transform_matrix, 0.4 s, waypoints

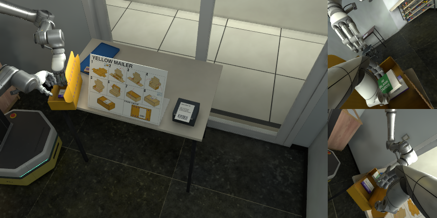R 548 -144 992, 24 15 -96, -24 97 9, 44, tips 14 20 134, 25 81 136, 7 81 136, -11 82 132. L 545 5 902, 9 0 -100, -7 100 -1, 49, tips 13 -17 134, 25 -81 135, 7 -82 135, -12 -80 131. Base. Camera 1190 -1081 2090, -5 61 -79, 100 7 -1
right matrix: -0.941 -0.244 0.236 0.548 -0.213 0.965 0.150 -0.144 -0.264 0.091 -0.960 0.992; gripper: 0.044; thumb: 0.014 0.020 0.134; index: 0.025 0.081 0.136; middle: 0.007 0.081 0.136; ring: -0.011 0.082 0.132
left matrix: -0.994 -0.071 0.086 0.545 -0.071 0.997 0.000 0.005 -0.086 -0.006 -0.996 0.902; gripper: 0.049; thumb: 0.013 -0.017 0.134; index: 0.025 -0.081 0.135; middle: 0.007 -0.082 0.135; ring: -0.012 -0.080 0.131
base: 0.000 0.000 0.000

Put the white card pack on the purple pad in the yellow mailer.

right matrix: -0.941 -0.244 0.235 0.548 -0.213 0.965 0.150 -0.143 -0.264 0.091 -0.960 0.992; thumb: 0.014 0.020 0.135; middle: 0.007 0.080 0.136
left matrix: -0.993 -0.070 0.091 0.546 -0.071 0.997 -0.005 -0.013 -0.090 -0.012 -0.996 0.846; gripper: 0.034; thumb: 0.013 -0.036 0.131; index: 0.024 -0.072 0.134; middle: 0.007 -0.075 0.134; ring: -0.011 -0.078 0.131
